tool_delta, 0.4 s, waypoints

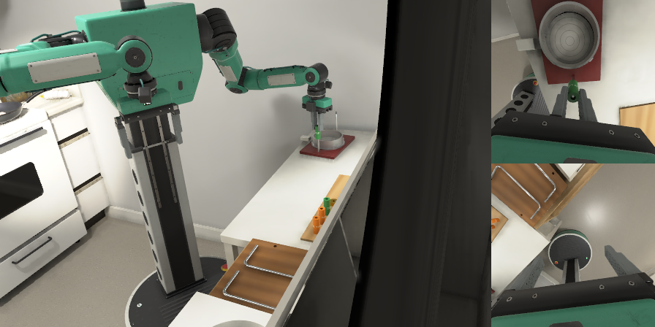R -250 354 878, 0 100 0, -88 0 -48, 110. L 217 602 1513, 0 100 1, 65 1 -76, 19. Base. Camera 724, -5 43 90, 99 11 0

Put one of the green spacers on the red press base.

R500500500500500500500 L499499549500500500481 B500500500
